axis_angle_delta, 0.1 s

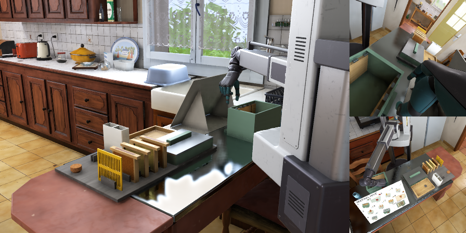R 737 30 159, -8 -12 -99, -52 85 -6, 35, tips 15 10 122, 15 85 123, 6 36 87, -9 31 79, -18 32 70. Base. Camera -732 641 550, 93 -21 -29, -22 -98 0

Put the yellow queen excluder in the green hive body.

position: 0.0 0.0 0.0; gripper: 6.6; thumb: 0.0 -1.5 0.0; index: 0.5 1.4 -0.3; middle: -0.2 3.9 3.4; ring: 0.0 0.0 -0.1; little: 0.0 0.1 0.1
base: 0.0 0.0 0.0
